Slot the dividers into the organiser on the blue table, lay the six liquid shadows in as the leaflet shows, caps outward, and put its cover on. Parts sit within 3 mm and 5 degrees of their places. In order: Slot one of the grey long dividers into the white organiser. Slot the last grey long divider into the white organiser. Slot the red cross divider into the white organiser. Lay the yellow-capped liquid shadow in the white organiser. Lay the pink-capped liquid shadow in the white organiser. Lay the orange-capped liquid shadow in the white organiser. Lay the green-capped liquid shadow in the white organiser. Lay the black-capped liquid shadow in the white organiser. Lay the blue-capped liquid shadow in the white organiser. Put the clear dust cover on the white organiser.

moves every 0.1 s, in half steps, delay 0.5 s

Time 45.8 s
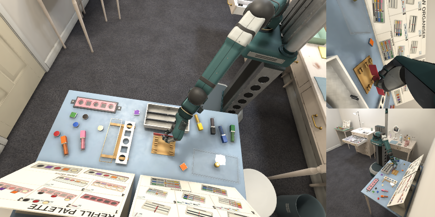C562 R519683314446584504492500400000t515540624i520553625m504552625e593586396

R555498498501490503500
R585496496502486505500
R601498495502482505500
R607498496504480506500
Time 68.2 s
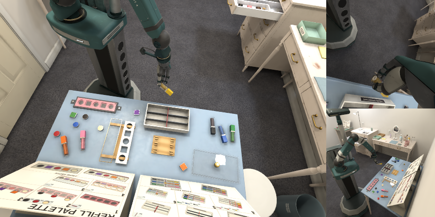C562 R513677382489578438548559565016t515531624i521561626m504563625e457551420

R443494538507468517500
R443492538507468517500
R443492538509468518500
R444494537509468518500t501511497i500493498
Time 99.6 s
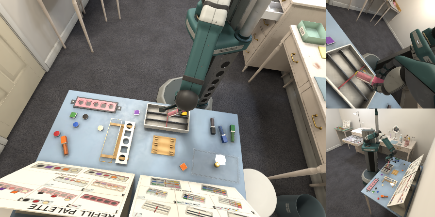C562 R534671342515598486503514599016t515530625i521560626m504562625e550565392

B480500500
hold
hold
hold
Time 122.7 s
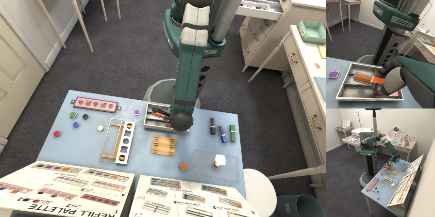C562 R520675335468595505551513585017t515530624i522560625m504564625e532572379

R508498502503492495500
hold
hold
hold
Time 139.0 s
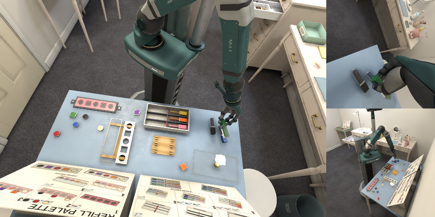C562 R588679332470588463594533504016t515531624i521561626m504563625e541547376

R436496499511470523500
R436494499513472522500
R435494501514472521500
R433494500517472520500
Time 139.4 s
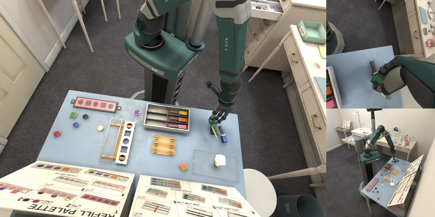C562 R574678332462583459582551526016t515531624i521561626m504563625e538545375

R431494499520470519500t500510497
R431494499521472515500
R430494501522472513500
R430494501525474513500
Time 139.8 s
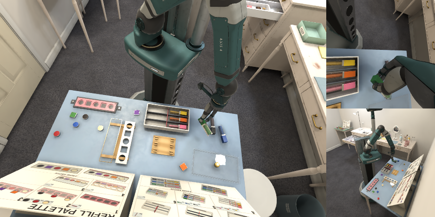C562 R562678333459580457568559544016t515531624i521561626m504563625e534544374

R430494501527474509500
R430494501528476507500
R428492500531478505500
R428492500533480501500
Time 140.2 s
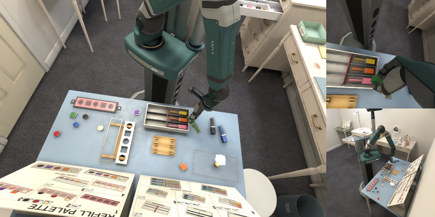C562 R548677333458581459549559565016t515531624i521561626m504563625e530543371

R428492500532482498500
R428494500534484495500
R431494499533486492500
R436494499532488489500
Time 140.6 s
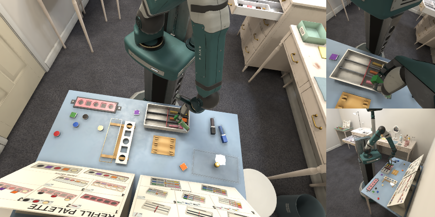C562 R531675333460586468529545584016t515531624i521561626m504563625e524543366

R445494499526492488500
R455496500521494490500
R471498499515496492500
R482498500509498496500
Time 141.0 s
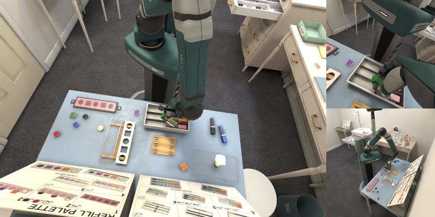C562 R516674334466593484518523596016t515531624i521561626m504563625e516545360

R493498501505500498500
R497500501
hold
hold
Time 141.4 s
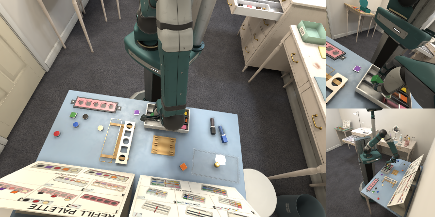C562 R505673334475597499514505599016t515531624i521561626m504563625e508548355

hold
hold
hold
R501516498499502502500
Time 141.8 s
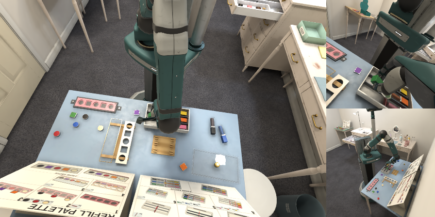C562 R503673334477597502514501599016t515531624i521561626m504563625e507549353

R501532498500504504500
R501540498500504504500
R501540498500504504500
R500538500
R498536499499504502500
R498528499
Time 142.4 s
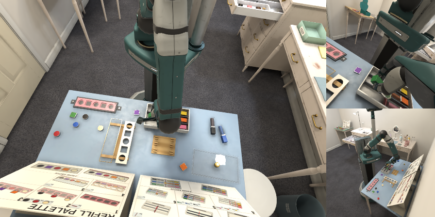C562 R503674334476597502514501599016t515531624i521561626m504563625e507550352

R500520500
R500512500500500500500
Rt501508498i500495498m500497499
Rt500503500i500498500m500499500
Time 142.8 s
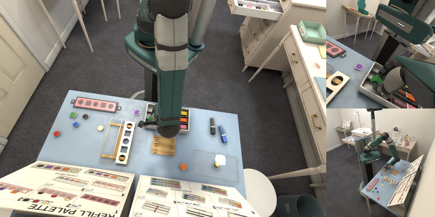C562 R503682334474596503517501599016t515531624i521561626m504563625e508556347

Rt499499500i500501500m500501500
Rt499497500i500503500m500503500
Rt499495500i500505500m500505500
Rt499493500i500507500m500506500
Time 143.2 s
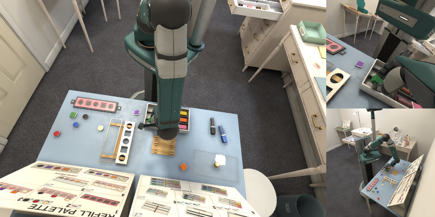C562 R503687334473596504518501598016t515531624i521561626m504562625e508559345

Rt500492500i500504499m500503500
hold
Rt500492501m500499500
Rt499492501
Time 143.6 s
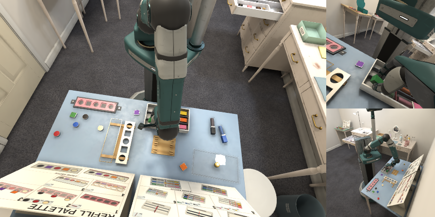C562 R503687334473596504518501598018t515530624i521563626m504564625e508559345

Rt499498501
Rt500503500i500499500
hold
R502498501
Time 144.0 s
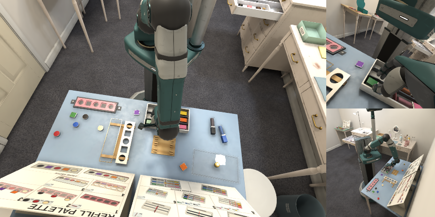C562 R503687334473596504518501598026t515528623i521569625m504569625e508559345

R508482502495500502500
R518466505488502505500t500499500i500503501m500503500
R534468508479506510500
R546484510472508511500i500502500m500502500
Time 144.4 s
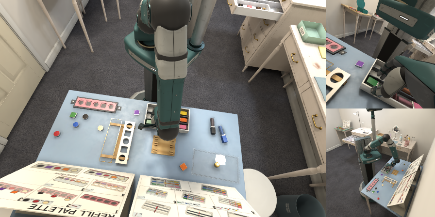C562 R503687334473596504518501598032t515521625i521569625m504568625e508559345

R554494509468510511500t500499500
R555496510467512508500
R553498511466514505500
R551500510468516502500
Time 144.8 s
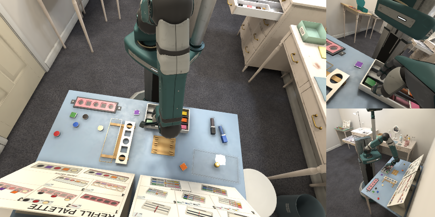C562 R505684334471596500518505598029t515524624i521569625m504569625e510556348

R550500507467516499500
R550498507469518495500
R550498507470520494500
R550498507471520490500
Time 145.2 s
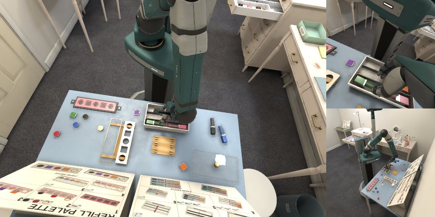C562 R516681335463591482524528593033t515523624i521571625m504571625e517549356

R551498505472520488500
R548498506474522485500
R548498506475522483500
R551498505478522482500
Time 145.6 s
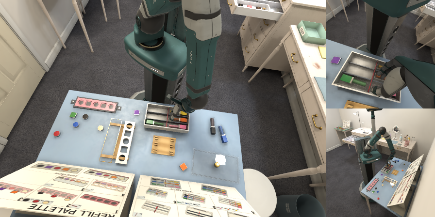C562 R527681337460585466534548581033t515523624i521571625m504571625e523544364

R552498508480524481500
R552498508482524478500
R552496508483524476500
R552496508484524474500
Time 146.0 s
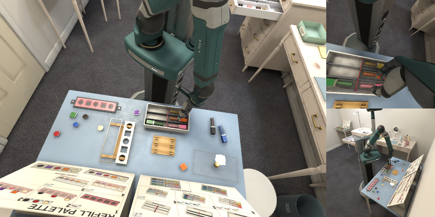C562 R538680338460580456549559564033t515523624i521571625m504571625e526541371

R551498510487522473500
R551498510488522474500
R551498510491522473500
R549496509492522471500
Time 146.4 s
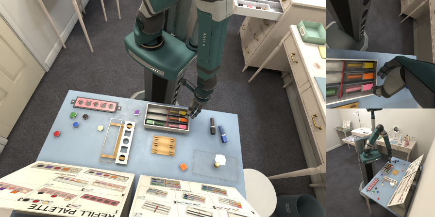C562 R549680339463579451567559545033t515523624i521571625m504571625e529540375

R547498508495522470500
R547498508495522470500
R547498508496520469500
R545496509497520470500
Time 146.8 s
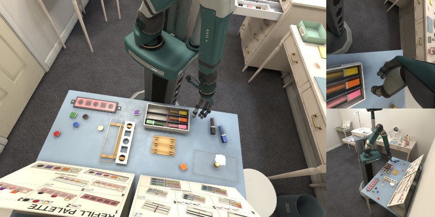C562 R559679340469580449583550527033t515523624i521571625m504571625e531540378

R541496507499518470500
R539498506501516471500
R533500505501514476500
R527500505501510480500
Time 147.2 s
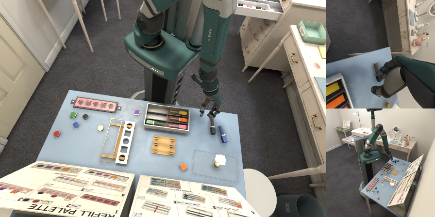C562 R568679340476583450593535513033t515523624i521571625m504571625e534541379

R518498505501508485500
R512498504501504489500
R505500503501502494500
R502500501499500497500
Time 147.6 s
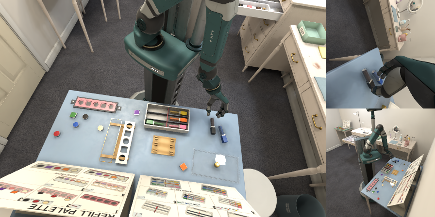C562 R578678342488586451599512497033t515523624i521571625m504571625e538543379

hold
R500500500
hold
hold
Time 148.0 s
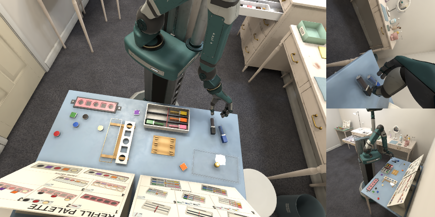C562 R582678342494588452600502491033t515523624i521571625m504571625e540544379

R498524499497498501500
R496550498496498500500
R497568496496498500500
R499568497
R499556502
R499542502
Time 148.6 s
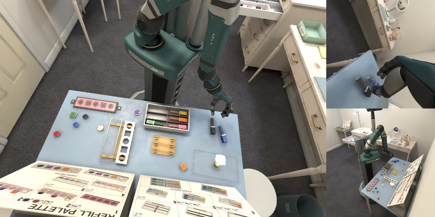C562 R583678342496588452600500491033t515523624i521571625m504571625e540545379

R499522502
R500508500
hold
hold
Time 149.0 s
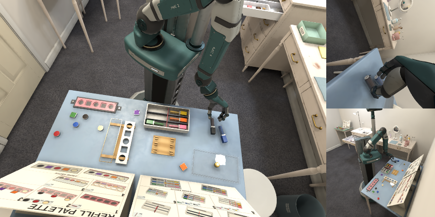C562 R582690342496587450600500492033t515523624i521571625m504571625e548555372

Rt500505500i500496500m500495500
hold
Rt500505500m500495500
Rt500505500i501495500m500495500
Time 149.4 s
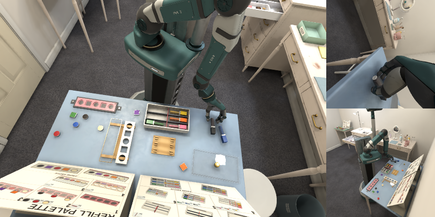C562 R582696342497586450600500492033t515523624i521570625m504571625e552560370

Rt500504500m500495500
Rt500504500i501495500m500495500
Rt500499500i500494500m500499500
Ri500493500
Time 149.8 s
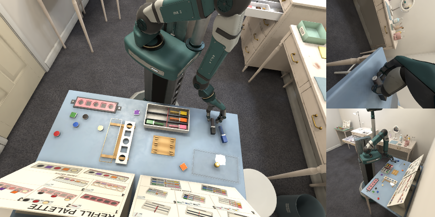C562 R583696342497586450600499493026t515527624i521569625m504567625e552560370

Ri500493499m500500499
Ri500492499
Ri500492500
Rt500503499i500497499m500499500
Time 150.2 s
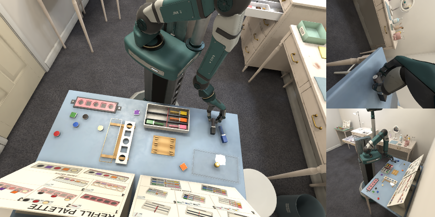C562 R583695342497586450600499493019t515530625i521567626m504562626e552560370

Rt501508498i500496498m500498499
Rt501512497i500494497m500497499
Ri500492497m500497499
hold
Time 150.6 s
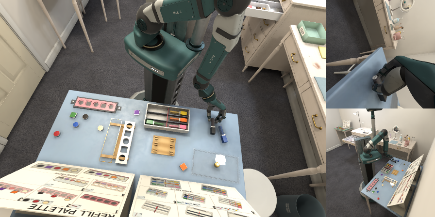C562 R583695342497586450600499493018t515528625i521562626m504562625e552560370

hold
R497474501m500497499
R496446498
R483428485503508499500
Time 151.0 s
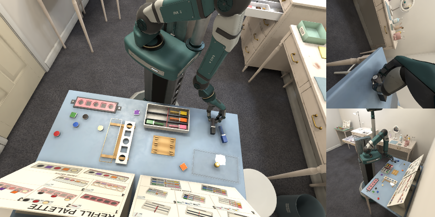C562 R583696342497586450600499493016t515530624i520562626m504562625e552560370

R468430470506518496500t500507498i500495498m500498499
R452452453509528496500
R444476443510534494500i500494498
R437490437510536494500t501509498m500497499
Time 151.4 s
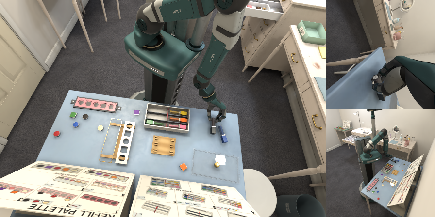C562 R582692342497586450600500493016t515530624i521561625m504561625e551559370

R434490435510536494500t501510497i500493498
R429490437510538494500t501511497
R428488439511538492500
R425490440508538493500
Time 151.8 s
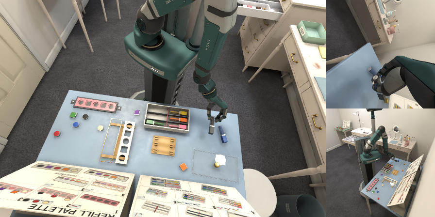C562 R577681337493588454598498481016t515530624i521561625m504561625e540547374

R421490443508538493500
R418490445508538493500
R416488449508538493500
R412490456508536493500
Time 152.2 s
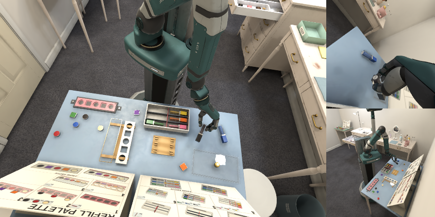C562 R562679324487593465588495454015t515531624i521561625m504561625e531545369

R409490463508536493500
R404492472506538492500
R401492479506538492500
R399494487504538493500
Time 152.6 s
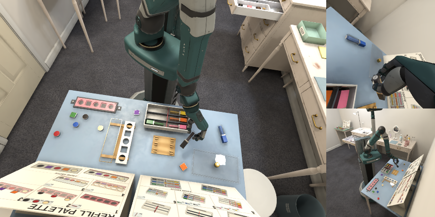C562 R549677315484595474575494434015t515531624i521561625m504561625e522543365

R396494493504538493500
R394496496505538494500
R395496499505538494500
R394496503505538494500
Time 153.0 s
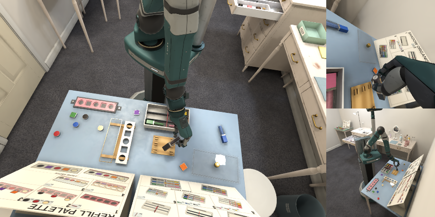C562 R529676308485598485552495415015t515531624i521561625m504561625e512541364

R395496503504538493500
R403498505503534495500
R414498506504530496500
R429498507504524497500
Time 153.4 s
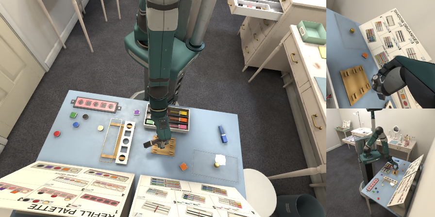C562 R509675307488599492527496404015t515531624i521561625m504561625e503539364

R446498504501518498500t502510497i499493498m500496498
R467500504500510500500
Rt502507499i499495499m500497499
hold
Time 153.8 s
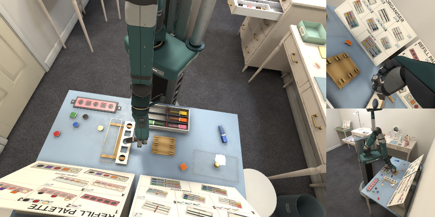C562 R492674308491600497504497400015t515531624i521561625m504561625e494538365

hold
Rt500508498
hold
B497500500
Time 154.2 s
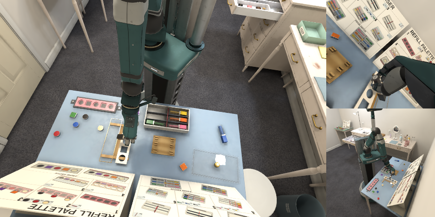C562 R482674309494600499491498400015t516530624i521561625m504561625e489538366

B487500500
B473500500
R503496504500500500500 B459500500
B448500500
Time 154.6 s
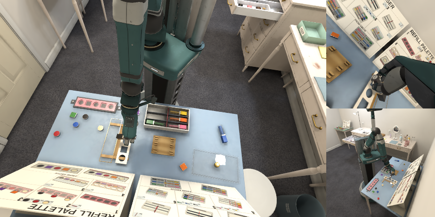C562 R481674309493600499491499400016t516530625i521561626m504561625e489538366

B440500500
B435500500
B435500500
B439500500
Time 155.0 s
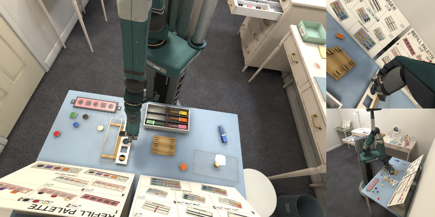C562 R485674314493600499491499400016t516530625i521561626m504561625e492538370

B446500500
B455500500
B468500500
B483500500
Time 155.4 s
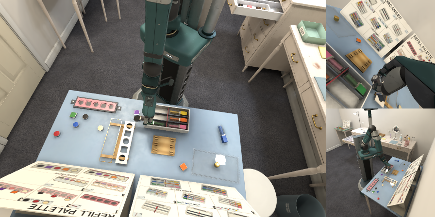C562 R501674334493600499491499400016t516530625i521561626m504561625e506538389

hold
hold
hold
hold
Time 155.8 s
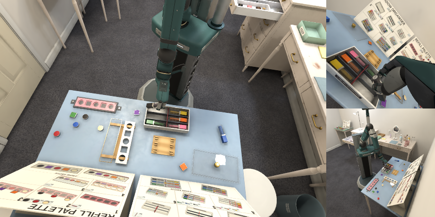C562 R513674351493600499491499400016t516530625i521561626m504561625e520538407

R499500497497500501500t499507498
R495502493495498502500
R494504495495498502500
R497502496496498503500
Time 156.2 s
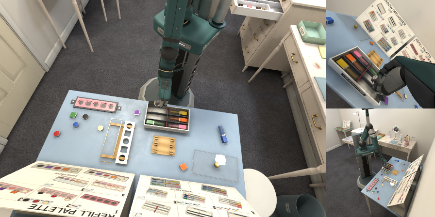C562 R515674352493600499491499400016t516530625i521561626m504561625e522538410

R498502499497500501500
hold
hold
hold
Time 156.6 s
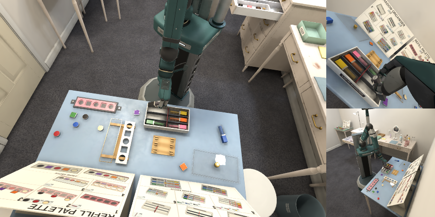C562 R514674352492600497492497400016t515530624i521561626m504561625e522539410

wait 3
R500514500
R502528501501502498500
R502536501502502496500
R500536500502504496500
R500534500
